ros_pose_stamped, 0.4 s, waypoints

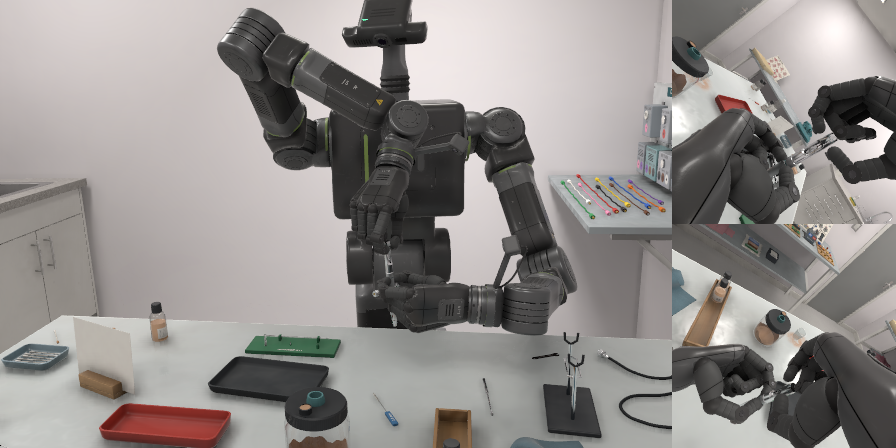R 442 -38 218, 5 -3 -100, 90 -43 5, 7, tips 18 31 106, 18 63 108, 6 43 74, -10 40 66, -22 39 59. L 435 -44 172, -67 -73 11, -74 67 2, 0, tips 19 -35 106, 19 -55 108, 7 -45 63, -10 -43 56, -22 -42 51. Base. Camera 1378 -68 502, -97 -5 -24, -4 100 -4
right_pose: {position: {x: 0.4421, y: -0.0383, z: 0.2175}, orientation: {x: 0.844, y: 0.535, z: 0.013, w: 0.024}}
right_gripper: {position: 0.0068}
right_thumb: {thumb_x: 0.0180, thumb_y: 0.0315, thumb_z: 0.1064}
right_index: {index_x: 0.0177, index_y: 0.0633, index_z: 0.1076}
right_middle: {middle_x: 0.0063, middle_y: 0.0433, middle_z: 0.0740}
right_ring: {ring_x: -0.0097, ring_y: 0.0401, ring_z: 0.0655}
right_little: {little_x: -0.0216, little_y: 0.0393, little_z: 0.0593}
left_pose: {position: {x: 0.4354, y: -0.0439, z: 0.1722}, orientation: {x: 0.275, y: -0.609, z: 0.295, w: 0.683}}
left_gripper: {position: 0.0000}
left_thumb: {thumb_x: 0.0190, thumb_y: -0.0352, thumb_z: 0.1057}
left_index: {index_x: 0.0188, index_y: -0.0547, index_z: 0.1076}
left_middle: {middle_x: 0.0066, middle_y: -0.0453, middle_z: 0.0629}
left_ring: {ring_x: -0.0100, ring_y: -0.0427, ring_z: 0.0559}
left_little: {little_x: -0.0220, little_y: -0.0416, little_z: 0.0506}
base: {forward: 0.0000, left: 0.0000, turn_left: 0.000}

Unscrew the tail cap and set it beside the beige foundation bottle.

right_pose: {position: {x: 0.4431, y: -0.0381, z: 0.2180}, orientation: {x: 0.840, y: 0.542, z: 0.025, w: 0.007}}
right_gripper: {position: 0.0000}
right_thumb: {thumb_x: 0.0180, thumb_y: 0.0361, thumb_z: 0.1064}
right_index: {index_x: 0.0187, index_y: 0.0583, index_z: 0.1076}
right_middle: {middle_x: 0.0063, middle_y: 0.0436, middle_z: 0.0737}
right_ring: {ring_x: -0.0097, ring_y: 0.0401, ring_z: 0.0651}
right_little: {little_x: -0.0213, little_y: 0.0393, little_z: 0.0586}
left_pose: {position: {x: 0.4359, y: -0.0432, z: 0.1723}, orientation: {x: 0.275, y: -0.609, z: 0.295, w: 0.683}}
left_thumb: {thumb_x: 0.0220, thumb_y: -0.0556, thumb_z: 0.0944}
left_index: {index_x: 0.0240, index_y: -0.0340, index_z: 0.0908}
left_middle: {middle_x: 0.0066, middle_y: -0.0454, middle_z: 0.0630}
left_ring: {ring_x: -0.0105, ring_y: -0.0422, ring_z: 0.0565}
left_little: {little_x: -0.0215, little_y: -0.0416, little_z: 0.0509}
